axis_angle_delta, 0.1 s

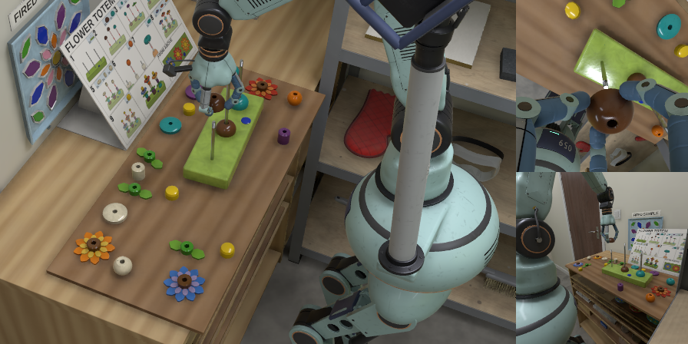R 396 104 236, 1 -6 -100, 20 -98 6, 41, tips 0 -22 143, 30 11 145, -30 11 146. Base. Camera -184 1171 1378, 26 -62 -74, -88 -47 8

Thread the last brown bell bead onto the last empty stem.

position: -0.1 0.1 -3.1; rotation: 0.95 -0.22 0.24 0.3; gripper: 2.6; thumb: 0.0 0.0 0.0; index: -1.6 -0.3 -0.5; middle: 1.7 -0.3 -0.6
